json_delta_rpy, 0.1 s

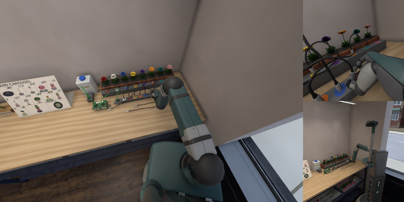R 637 309 50, 34 78 -53, 92 -39 1, 2, tips 19 34 106, 19 57 108, 6 45 62. Base. Head 10 57. Camera 9 185 893, 53 9 -84, 17 -99 0

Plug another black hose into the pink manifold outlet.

{"arm": {"position": {"x": -0.7, "y": 0.0, "z": -1.7}, "grip": 0.00}}
